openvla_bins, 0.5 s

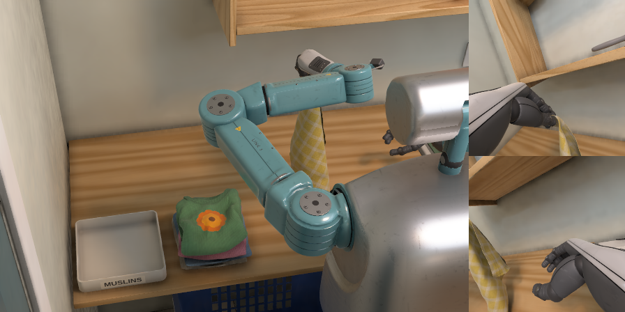R 404 -29 1755, -88 41 24, -12 -68 72, 36, tips 15 21 124, 21 72 125, 4 72 125. L 177 -188 1597, -3 21 98, 73 67 -12, 0, tips 16 -44 125, 22 -54 127, 5 -44 124. Base. Camera 1234, 1 -77 -64

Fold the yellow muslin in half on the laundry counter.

127 127 129 126 128 129 96 128 128 128 128 128 128 128 128 128 127 128 130 128 123 124 0 128 128 128 128 128 128 128 128 128 128 128 128
